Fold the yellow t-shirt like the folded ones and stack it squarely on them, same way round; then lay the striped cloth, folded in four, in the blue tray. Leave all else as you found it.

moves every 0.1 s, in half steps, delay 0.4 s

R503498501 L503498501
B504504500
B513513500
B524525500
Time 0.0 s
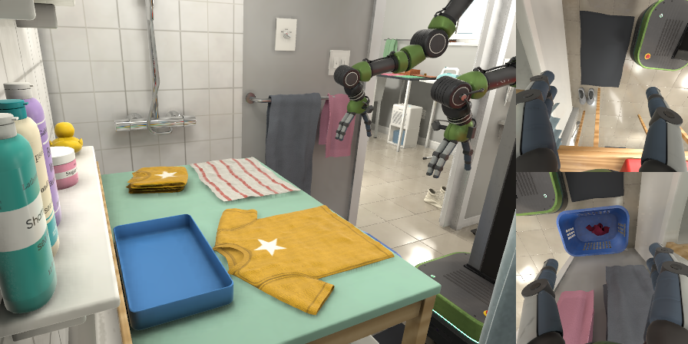C519 R602585594500600500409500458126t500425646i512574647m488574647e665498605 L648585496500600500591500542126t500575645i512426647m488426647e711498506

B533534500
B535537500
B531532500
L503498501 B520521500
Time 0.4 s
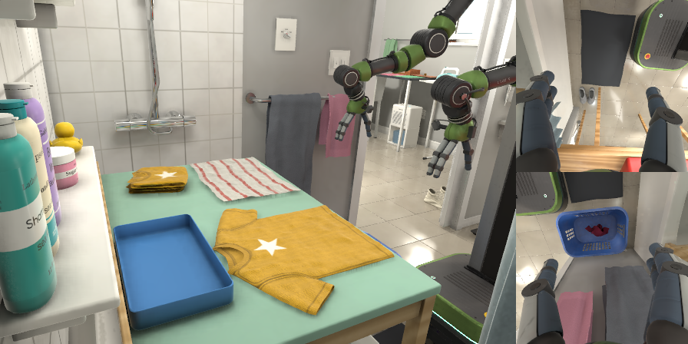C519 R601585589500600499409500458126t500425646i512574647m488574647e663498599 L646584492500600499591500542126t500575645i512426647m488426647e708498500

B509508500
B503500500
R507496519 B506498500
B512499500
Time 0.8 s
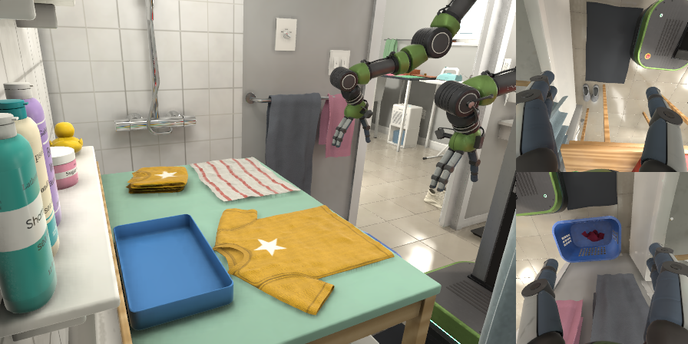C519 R593585568501600501409501458126t500425646i512574647m488574647e657498582 L639586471501600501591499542126t500575645i512426647m488426647e703498483

B519500500
B525501500
B531501500
B535501500
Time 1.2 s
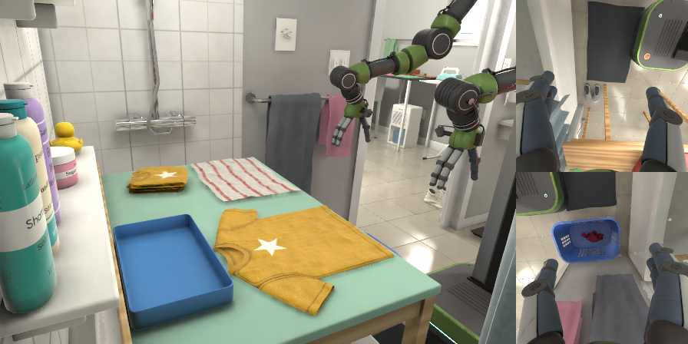C519 R593584572500600499409499458126t500425646i512574647m488574647e655498581 L639584474500600499591501542126t500575645i512426647m488426647e701498482

B538500500
B541500499
B544499499
B548500500
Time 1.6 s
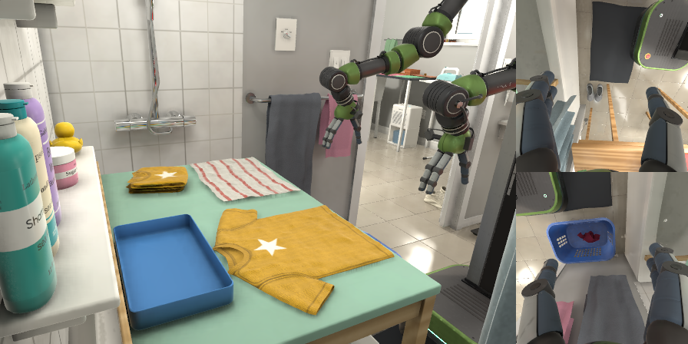C519 R581585563500600500409500458126t500425646i512574647m488574647e643498576 L626585466501600500591499542126t500575645i512426647m488426647e689497476

B551500500
B554500500
B556500500
B557500500
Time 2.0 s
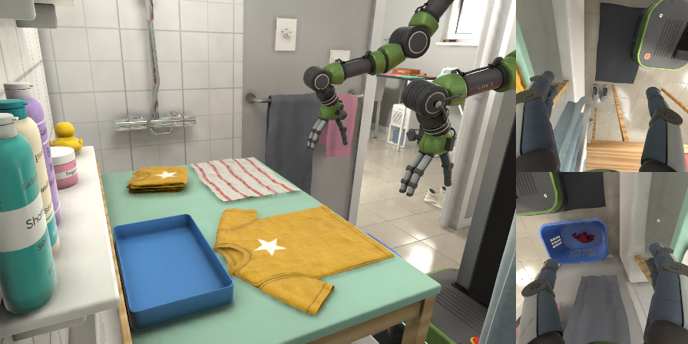C519 R565585558500600500409500458126t500425646i512574647m488574647e627498568 L611584460500600500591500542126t500575645i512426647m488426647e673498469

B558500499
B558500499
B558500500
B557500500
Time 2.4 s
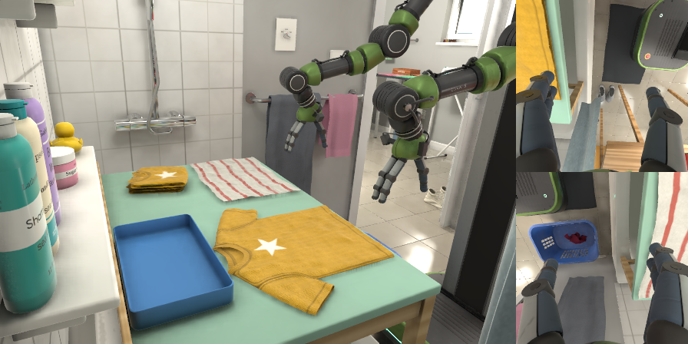C519 R544585547500600500409500458126t500425646i512574647m488574647e607498559 L589585450500600500591500542126t500575645i512426647m488426647e652498460

B557500500
B555500499
B553500499
B550500500
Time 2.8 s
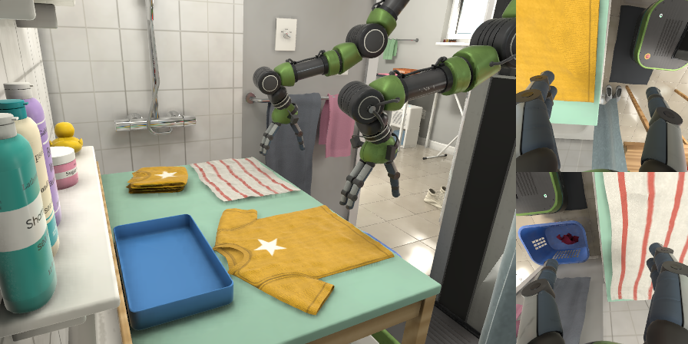C519 R522585538500600500409500458126t500425646i512574647m488574647e585498549 L568585440500600500591500542126t500575645i512426647m488426647e631498450

B547500500
B544500500
B540500499
B536500500
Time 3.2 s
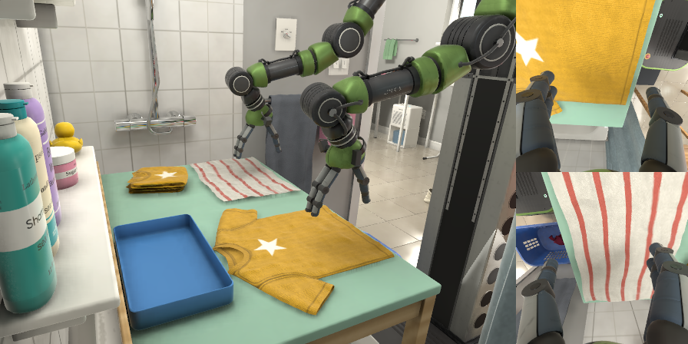C519 R502585529500600500409500458126t500425646i512574647m488574647e565498540 L547585431500600500591500542126t500575645i512426647m488426647e611498441

B532500500
B527500500
B522500499
B517500500
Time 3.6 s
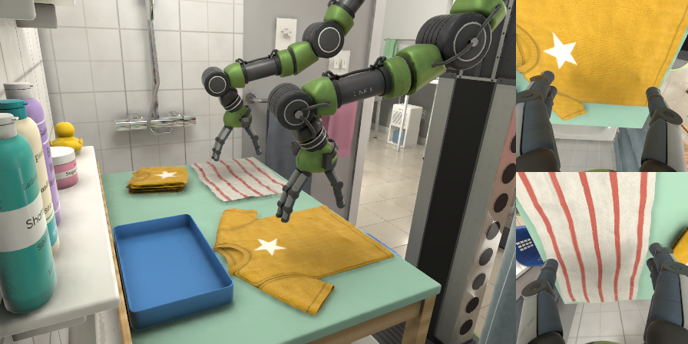C519 R487585522500600500409500458126t500425646i512574647m488574647e550498533 L532585424501600500591500541126t500575645i512426647m488426647e595498434

B512500500
B506500500
hold
hold
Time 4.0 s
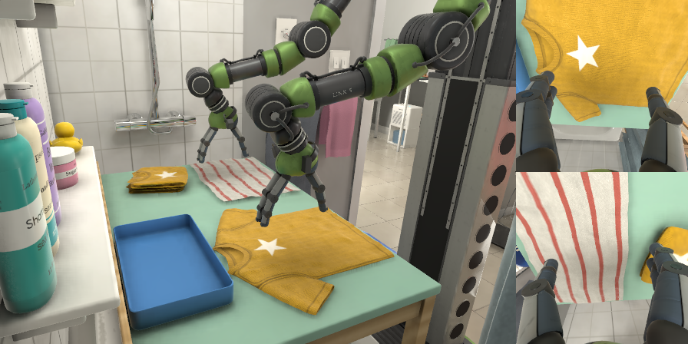C519 R478585518500600500409500459126t500425646i512574647m488574647e542498529 L523585420501600500591500541126t500575645i512426647m488426647e587498430

R507494492495510503500t500504500i500496500m500496500 L509494509501490506500t500496500i500504500m500504500
R508492480490522507500t500512500i500488500m500488500 L513494516503478510500t500488500i500512500m500512500
R510492470485530510500 L516492523505468513500t500488500i500512500m500512500
R511490468483534511500t500511499i500489499m500489499 L520490526505464515500t500489500i500511500m500511500
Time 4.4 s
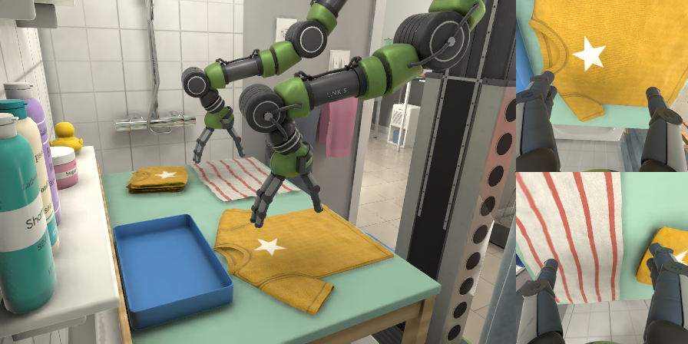C519 R477585517500600500409500459126t500425646i512574647m488574647e540498529 L522585420500600500591500541126t500575645i512426647m488426647e585498429

R514488466481536512500t500511499i500490499m500490499 L522490529506464517500t500489500i500511500m500511500
R513486464481536512500t500511500i500489500m500489500 L523490533506464517500t500489500i500511500m500511500
R515488463481536512500t500512500i500488500m500488500 L524490535506464517500t500489500i500511500m500511500
R514490461481536512500t500513500i500487500m500487500 L525490537506464517500t500489500i500511500m500511500
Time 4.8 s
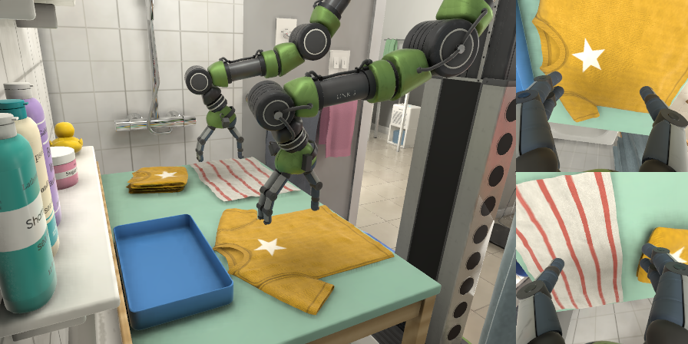C519 R478584514496600494405494471107t500437646i512561647m488561647e544501530 L523584423495600501585504553107t500563646i512439647m488439647e593503430

R513490460480536510500t500512500i500488500m500488500 L525490537506464517500t500489500i500511500m500511500
R515490459482536509500t500512500i500488500m500488500 L524488539506464517500t500489500i500511500m500511500
R514488457487538505500t500512500i500488500m500488500 L525488541505460511500t500489500i500511500m500511500
R516488456495540498500t500504500i500497500m500497500 L524488544505458502500t500489500i500512500m500512500
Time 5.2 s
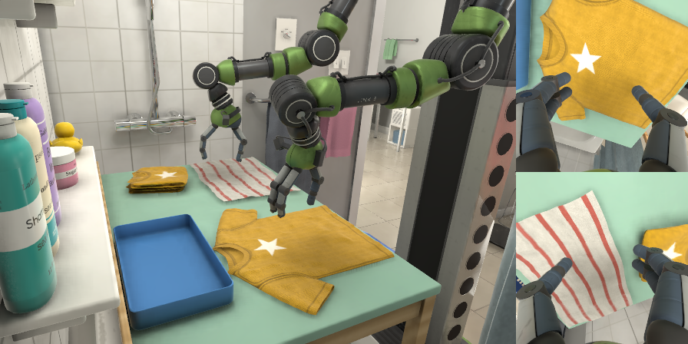C519 R479582508488598486401486491080t500451645i512548647m488548647e551505532 L526582428485599502572509569082t500550646i512451647m488451647e605509433

R512488453499542494500t500509498i500493499m500493499 L525490545504456496500t500488500i500512500m500512500
R514490453502544490500t500503500i500497500m500497500 L525490545505456493500t500488500i500512500m500512500
R513490451501544488500t500505500i500495500m500495500 L526490547505456493500t500491498i500507499m500507499
R513488451501544488500t500504500i500497500m500497500 L527488549507456492500t500497500i500503500m500503500
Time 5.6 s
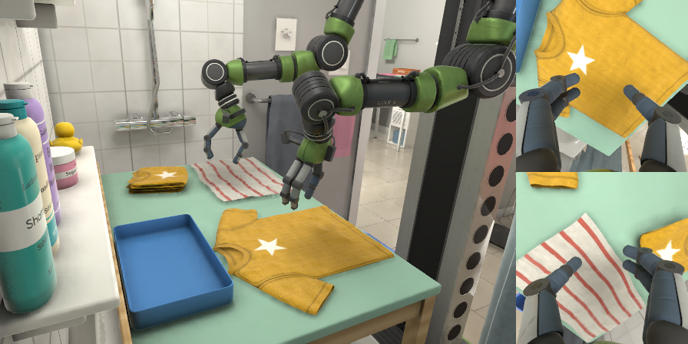C519 R481581501481597482402483512054t500464645i512535647m488535647e557508533 L530581434479598501556511582056t500537646i512464647m488464647e616512436

R515488450501544488500t500517496i500487498m500487498 L528488551506456490500t500491497i500507498m500507498
R514488448503544487500t500504500i500497500m500497500 L531490552504456491500t500483494i500513496m500513496
R516488447503544487500t500497501i500500501m500500501 L530488554504456491500t500496499i500504499m500504499
R515488445503544487500 L531490556505456493500t500506502i500497501m500497501
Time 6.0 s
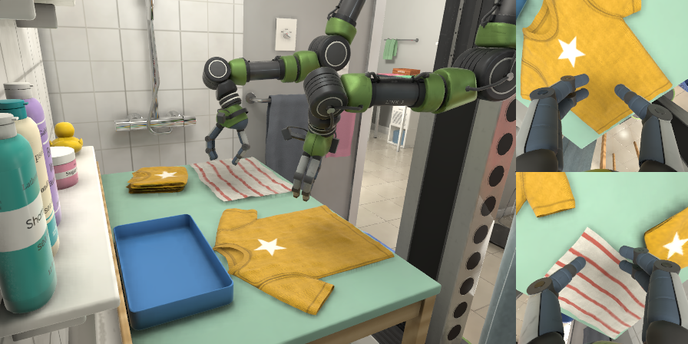C519 R482580494483598488407488534046t500469645i512531646m488531646e558508531 L533579441483598499535507593035t500526645i512474646m488474646e622513438

R515488445504544489500 L532488558505456493500
R514486444502544490500 L533490560505456493500
R516486443502544490500 L533488562504456491500
R516488443501544488500 L533488562504456491500
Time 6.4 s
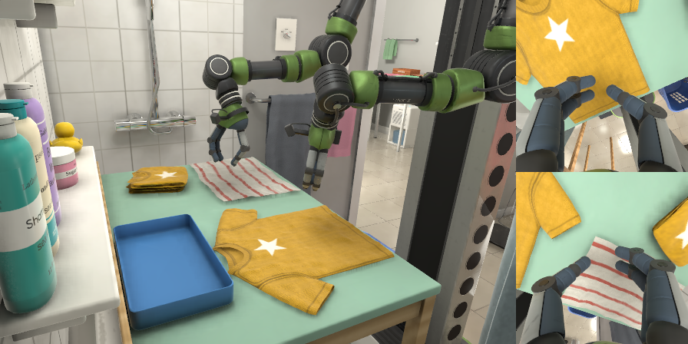C519 R484578486487599493417493555040t500471645i512528647m488528647e558507528 L538578449488599497512504599021t500519643i512480645m488480645e628514439

R517488440501544488500 L534488563507456492500
R515488441503544487500 L535490565507456492500
R516488438503544487500 L536488567505456493500
R516488443502542490500 L537490564505458493500
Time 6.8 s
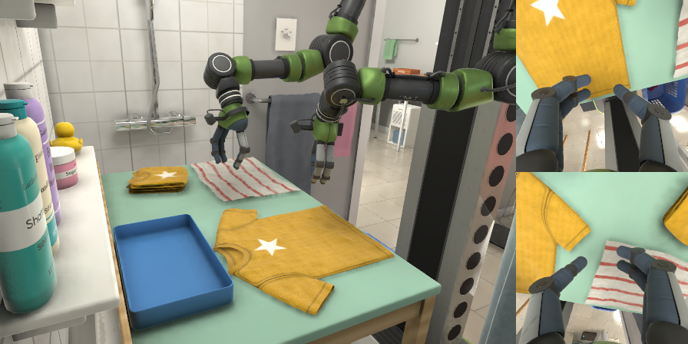C519 R487576477492600497432497573043t500469645i512529647m488529647e558507526 L543576458493600497489502599032t500525645i512476646m488476646e635515440

R513492455501530493500 L529492548504468494500
R510494475500518496500
hold
L503498505
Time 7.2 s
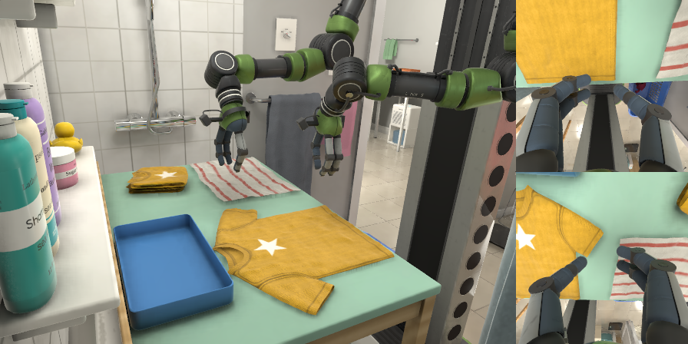C519 R489575468498600500451499587043t500469645i512529647m488529647e557506523 L548575469498600499466500594032t500525645i512476646m488476646e641515440

L501498502
hold
hold
hold
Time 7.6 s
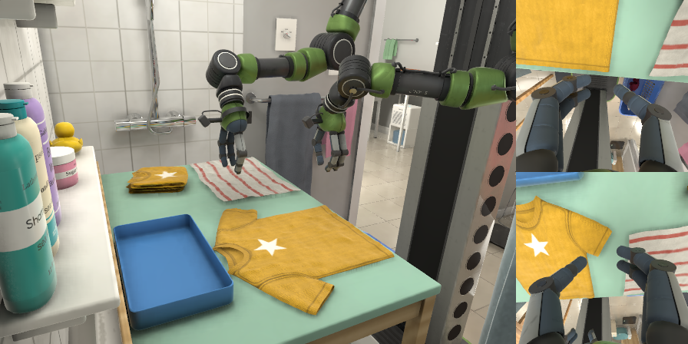C519 R490574465500600500458500591043t500469645i512529647m488529647e558506522 L550574472500600500458500591032t500526645i512476646m488476646e642514439

hold
R503498501 L504498500
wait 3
L502500499
R503508501e500510500 L502510499e498510501
R501524502e500526500 L502526499e498526501
R501544502e500542500 L503546501e498544501
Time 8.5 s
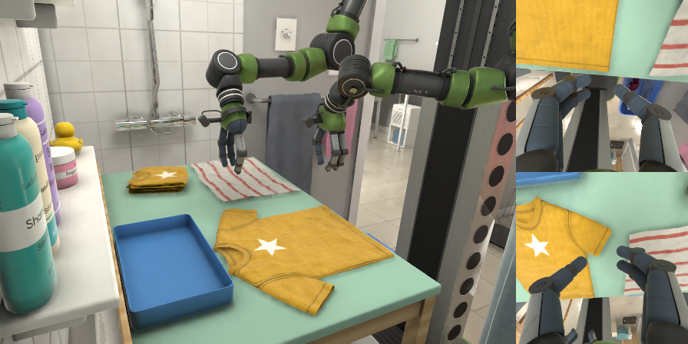C519 R490574465500600500458500591043t500469645i512529647m488529647e558506522 L550574472500600500458500591032t500525645i512476646m488476646e643514439

R501560502e497552499 L501560502e498554501
R503566501e497556499 L501568502e498558501
R503566501e497558499 L500566500e498558501
R503560501e499558498 L502562499e498558501
R502550499e500558500 L502550499e500558500
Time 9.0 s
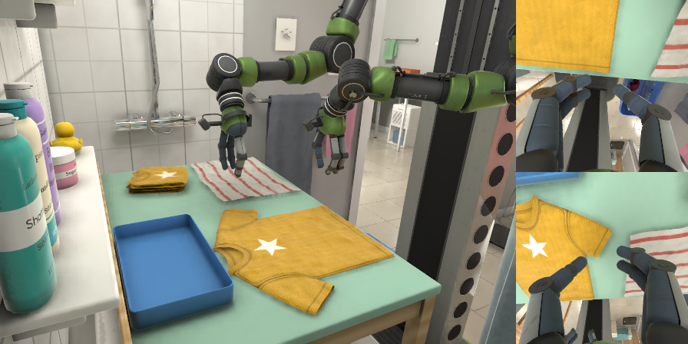C519 R490578465500600500458500591043t500469645i512529647m488529647e558511522 L551578472500600500458500591032t500526645i512476646m488476646e643520439

R502534499e500550500 L503534501e500550500
hold
hold
hold
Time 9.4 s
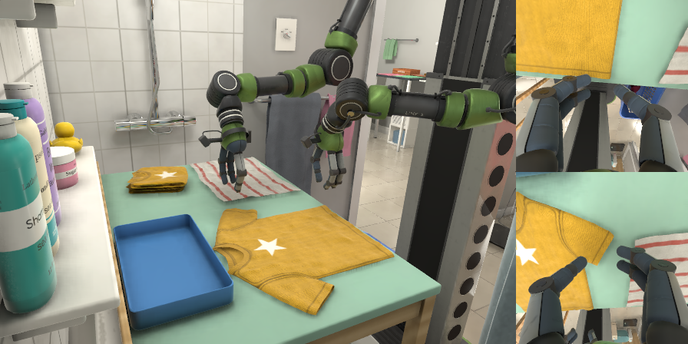C519 R490589465500600500458500591043t500469645i512529647m488529647e558520522 L550589472500600500458500591032t500526645i512476646m488476646e642529439

hold
R501510497 L502510499
R502520495 L501522497
R502530490 L500530496
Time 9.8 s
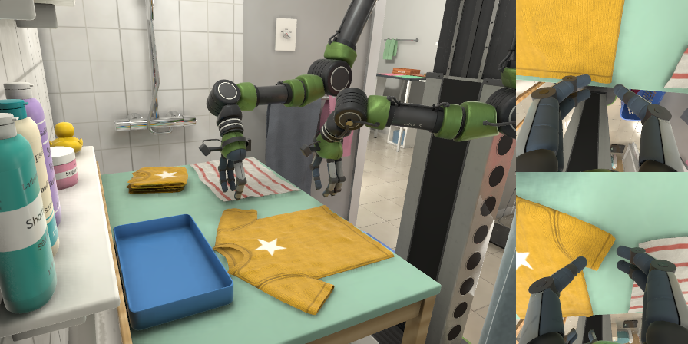C519 R490592465500600500458500591043t500469645i512529647m488529647e558524522 L550592472500600500458500591032t500526645i512476646m488476646e643533439

R502532490 L500534496
R501534488 L500534496
R504534489 L502536495
R504534489 L502534495
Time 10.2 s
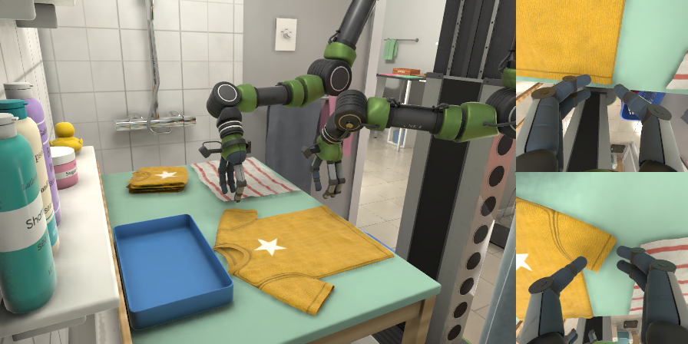C519 R490594464500600500458500591043t500469645i512529647m488529647e557524521 L550594472500600500458500591032t500526645i512476646m488476646e642533439

R504532489 L502534495
R503524492
L501514497
hold
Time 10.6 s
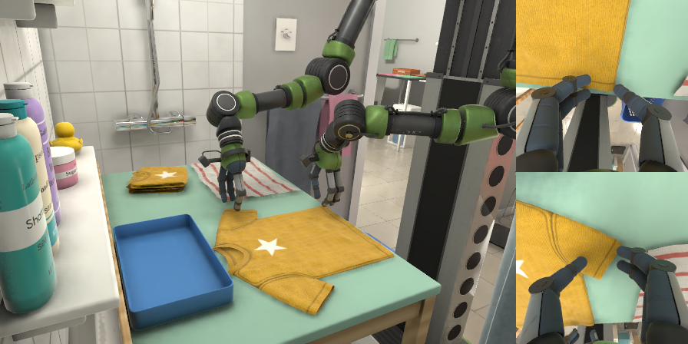C519 R490600462500600500458500591043t500469645i512529647m488529647e555523520 L550600471500600500458500591032t500526645i512476646m488476646e642533439

hold
hold
hold
R501500502 L501502502
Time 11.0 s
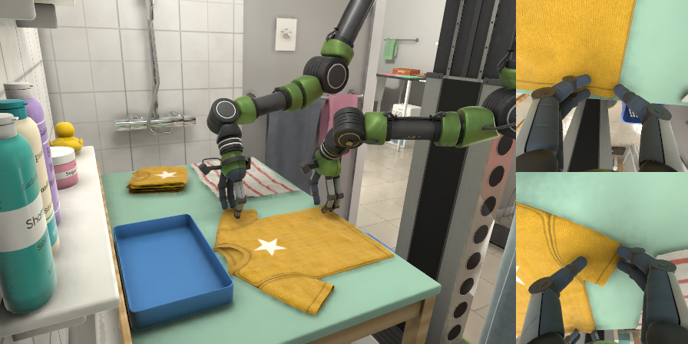C519 R490603461500600500458500591043t500469645i512529647m488529647e554522519 L550603470500600500458500591032t500526645i512476646m488476646e641533439

R501504502 L501504502
R501506502 L501506502
R502506499
R502506499 L502506499
R502506499 L502506499
R503506501 L502506499
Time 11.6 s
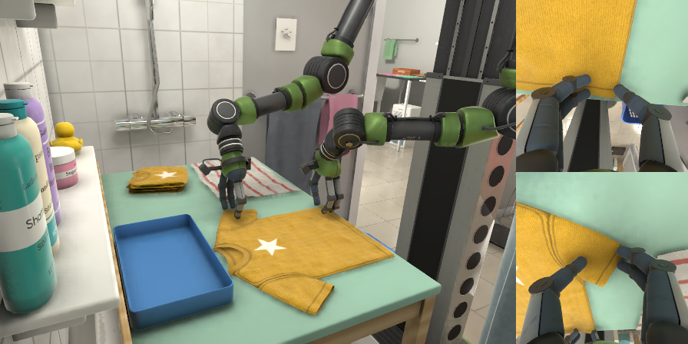C519 R490603461500600500458500591043t500469645i512529647m488529647e554522519 L550604470500600500458500591032t500526645i512476646m488476646e641533439

R501506502 L501506502
R501506502 L501506502
R500508500 L501506502
R502508499 L503508501
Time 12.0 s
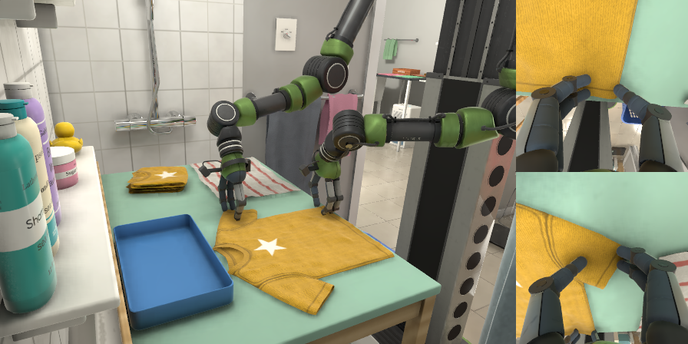C519 R490605461500600500458500591043t500469645i512529647m488529647e554522519 L550605470500600500458500591032t500526645i512476646m488476646e641533439

Rm500501500 L503508501
R503506501i500501500
R503504501m500501500
Rm500501500 Li500499501m500499501
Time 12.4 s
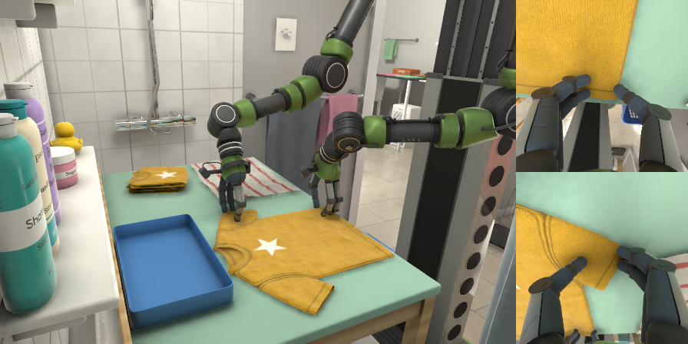C519 R490606461500600500458500591042t500469645i512529647m488529647e553521518 L550606470500600500458500591032t500525645i512476646m488476646e641533439

hold
Ri500501499
Rm500501501
Rt500499501
hold
Rt500503501i500497501m500497501 Lt500496500i500503501m500503501
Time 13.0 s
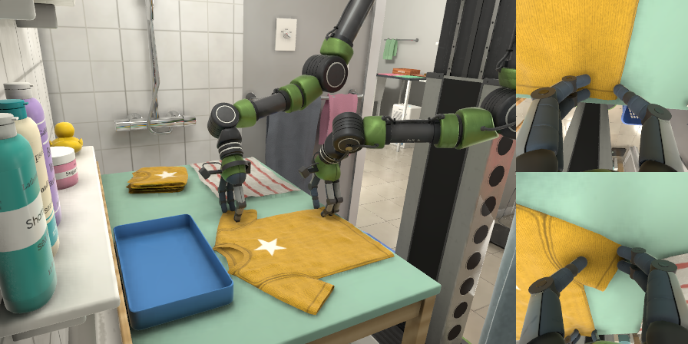C519 R490606461500600500458500591043t500470645i512530646m488530646e553521518 L550606470500600500458500591033t500525645i512476646m488476646e641533439

Rt500505500m500496500 Li500504500m500504500
Rt500506500i500496501m500495500 L502504499t500495500
Rt500506499i500495500m500495500 Lt500495500i500505500m500505500
Rt500506500i500495500m500495500
Rt500506500i500495500m500495500 Lt500496500i500504500m500504500
Rt500505500i500495500 Lt500495500i500504500m500504500
Rt500505500i500495500m500496500 Li500504500m500504500
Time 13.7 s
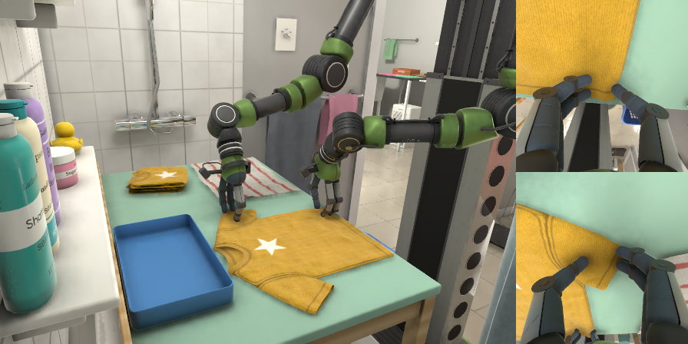C519 R490606461500600500458500591036t500474646i512527647m488527646e553521518 L550606470500600500458500591026t500521645i512478646m488478646e641533439

Rt500505500i500495500m500496500 Lt500495500
Rt500505500i500495500m500496500 Lt500495500i500504501m500504501
Rt500505500i500495500m500496501
Rt500505500i500495500m500496501 Lt500495500i500504500m500504500
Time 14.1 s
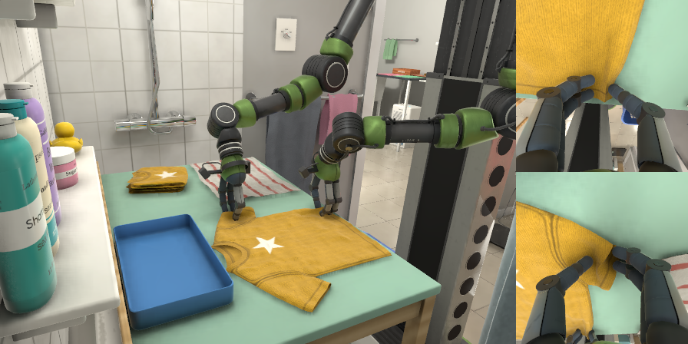C519 R490606461500600500458500591025t500479646i512522647m488522646e553521518 L550606470500600500458500591016t500516645i512483646m488483646e641533439

Rt500505500i500495500m500496500 L503506501t500495500i500505500m500505500
Rt500505500i500495500m500495500 Lt500495500i500505500
Rt500505500i500495500m500495500 Lt500495500m500504500
Rt500505500i500495500 L503504501t500495500i500504500m500504500
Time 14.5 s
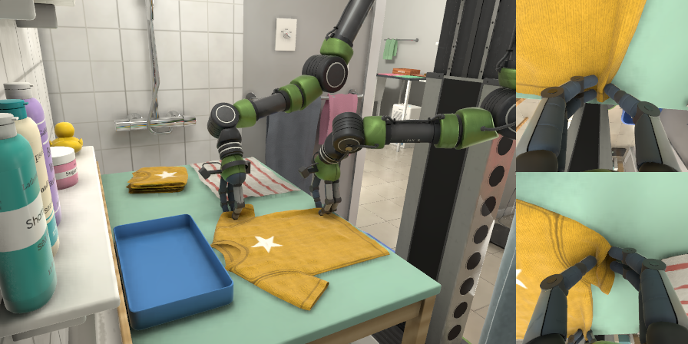C519 R490606461500600500458500591016t500485646i512517647m488518646e553521518 L550606470500600500458500591008t500511645i512487646m488486646e641533439

Rt500505500i500495500m500496500 Lt500494500i500505500m500505500
Rt500505500i500494500m500496500 Lt500498499
Rt500505500i500494500m500496500 Lt500499499i500506500m500506500
Rt500501499i500494499m500495500 Lt500491496i500506498m500506498
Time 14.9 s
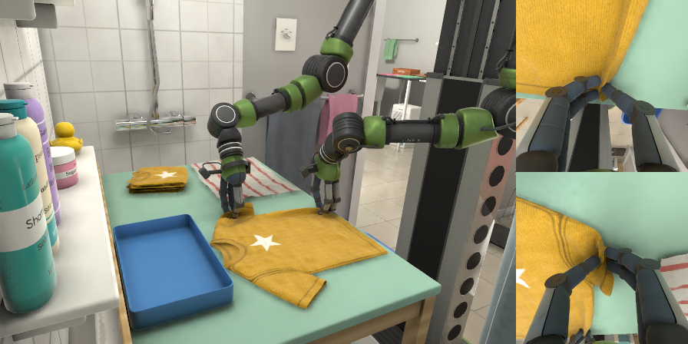C519 R490606461500600500458500591005t500490646i512511647m488512646e553521518 L550606470500600500458500591000t500507646i512490647m488490646e641533439

Rt500500499i500493499m500495500 Lt500479489i500514493m500514493
R502504504i500497499m500494500 L504504503t500469480i500522487m500522487
Rm500494500 Lt500467477i500525486m500524486
Rm500494500 L504504500
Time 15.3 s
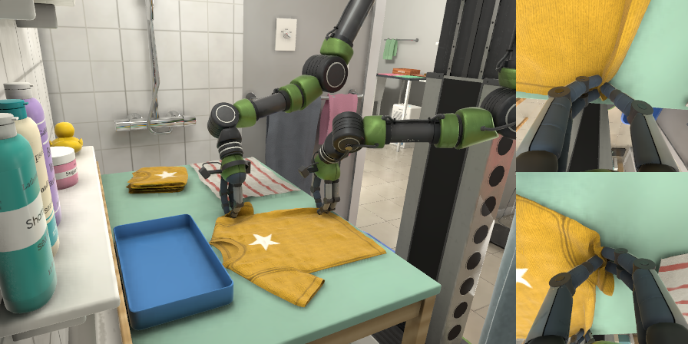C519 R490605461500600500458500591000t500493646i512508648m488510647e553521518 L550605470500600500458500591000t500508647i512492647m488492647e641533439

Rt500507497i500493497m500495497 L504504500
Rt500519490i500484492m500486492
Rt500529482i500476487m500478487
Rt500532479i500474485m500476486 L504506500
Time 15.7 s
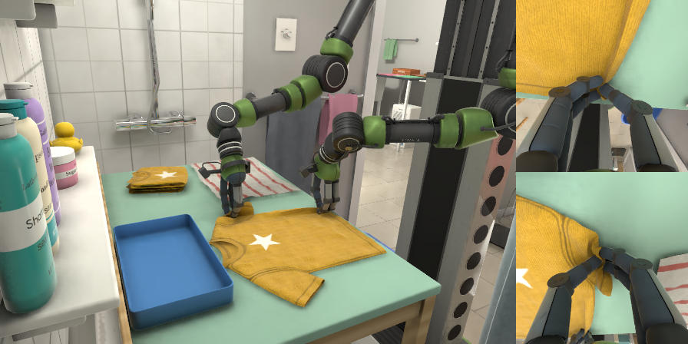C519 R489605461500600500458500591000t500490646i512506647m488505648e553521518 L550606470500600500458500591000t500504645i512493646m488493646e641533439

R503504501t500531480
hold
Lt500469479
hold
R503504501
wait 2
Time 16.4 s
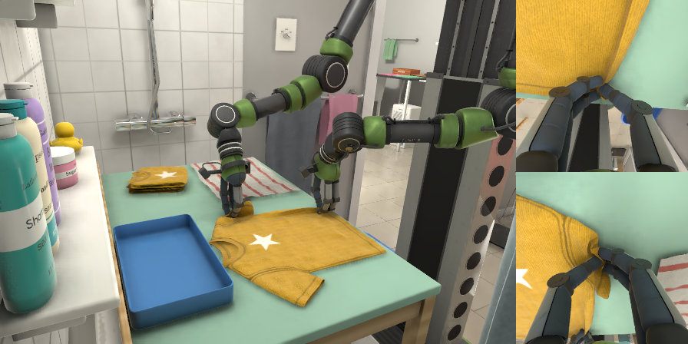C519 R490606461500600500458500591000t500492645i512504646m488505646e553521518 L550606470500600500458500591000t500504645i512493646m488493646e641533439

R503506501
hold
R503504501
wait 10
R503498501 L504500500
R503492501 L503496501
R503484501 L504490503
R504476500 L504484503
R504468500 L502478504
R504464500 L502472504
R503460501497502499500 L500470504
R500456500494502496500 L501468506
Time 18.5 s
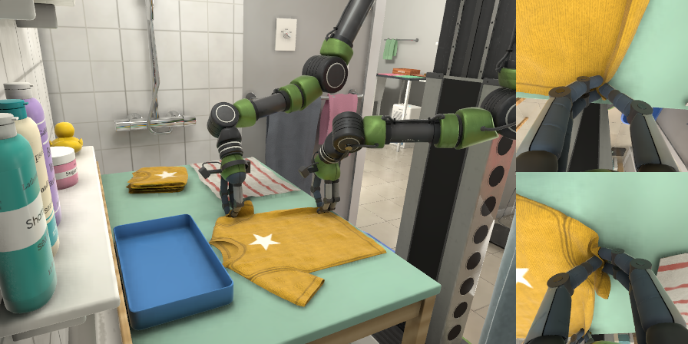C519 R490605461500600500458500591000t500492645i512504646m488504646e554522519 L550605470500600500458500591000t500504645i512493647m488493646e641533439

R499450503491500496500 L499464507
R499444503488500495500 L498460510
R502436504488500495500 L497454513
R502432504487500493500 L497450513
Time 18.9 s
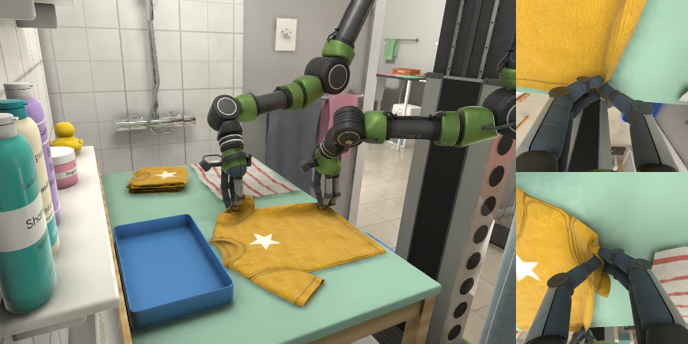C519 R490599461500600499458501591000t500492645i512504646m488504646e556523520 L550601471500600500458500591000t500504645i512493647m488493646e641533439

R502426504487500493500 L496444513
R499420503487500493500 L496442513
R499414503487500496500 L495438516
R499408503487500496500 L494434519
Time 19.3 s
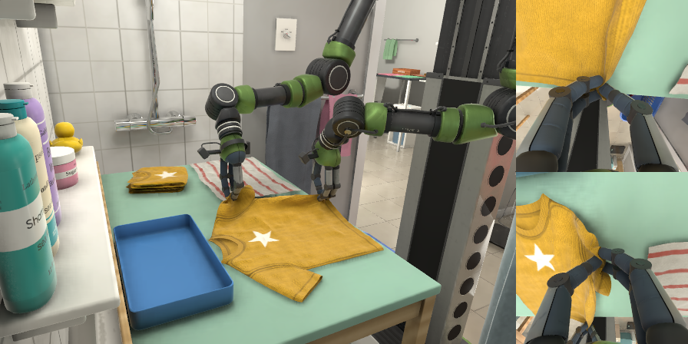C519 R490591461503600493459507591000t500492645i512504646m488504646e557524522 L549595472500600500458500591000t500504645i512493647m488493646e641533439

R502402504488500495500 L494430519
R502398504487500493500 L493426522
R502392504487500493500 L493422522
R500394504488500495500 L493424522
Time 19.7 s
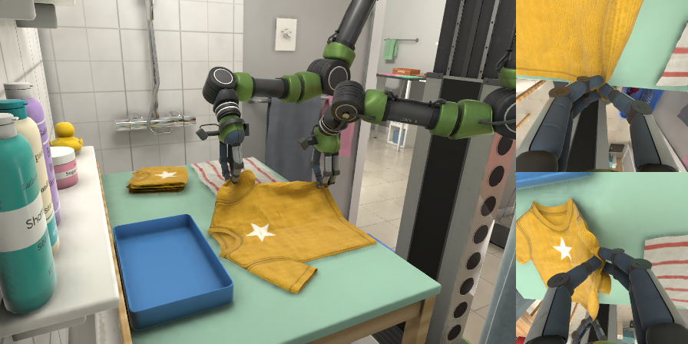C519 R490578462506599486459515590000t500492645i512504646m488504646e557524524 L548586474500600500458500591000t500504645i512493647m488493646e640533439

R500420504491500496500 L495442516
R501452502
hold
hold
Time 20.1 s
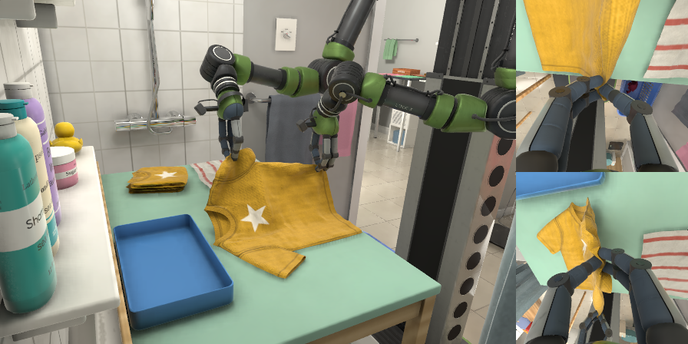C519 R490563462509597480460522589000t500492645i512504646m488504646e555524524 L547574478500600500458500591000t500504645i512493647m488493646e636533440

hold
hold
hold
hold
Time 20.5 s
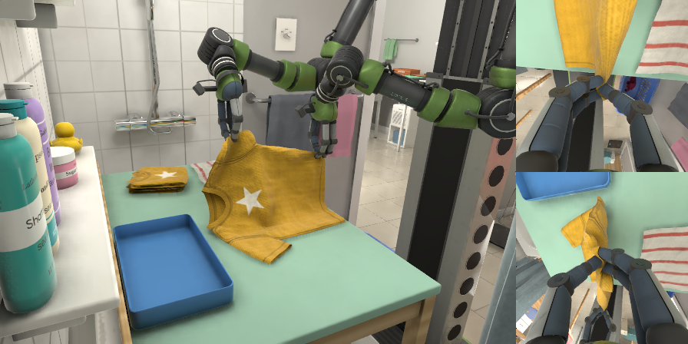C519 R489555462510597477460526588000t500492645i512504646m488504646e554523524 L546569479500600500458500591000t500504645i512493646m488493646e635533441

hold
hold
hold
R503498501
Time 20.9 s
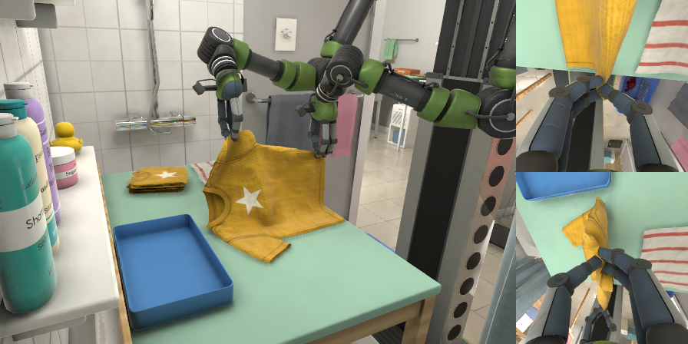C519 R489555462511597477460526588000t500492645i512504646m488504646e554523524 L546569479500600500458500591000t500504645i512493646m488493646e635533441

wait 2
R500478504496500500500 L499480507
R499458507491500500500 L496462513
R496442511489500501500 L492444520
R496436513489500501500 L491438522
R496434513488500499500 L491436522
R496432513487500500500 L491436522
R496432513487500500500 L493438522
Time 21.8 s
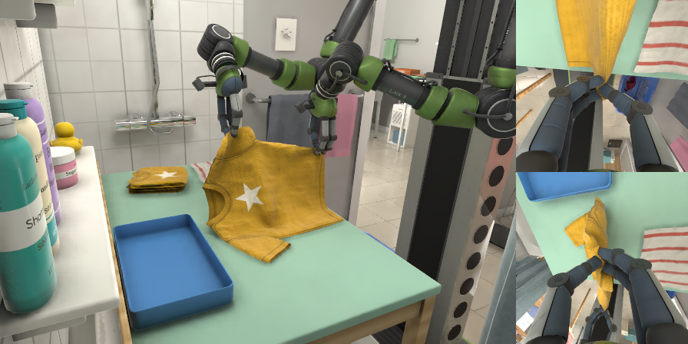C519 R489550463510596474460528587000t500492645i512504646m488504646e554523525 L545565481500600500458500591000t500504645i512493646m488493646e633533441

R496430513487500500500 L493436522
R497432513487500500500 L493436522
R498432514487500500500 L491436522
R497434513487500500500 L491436522
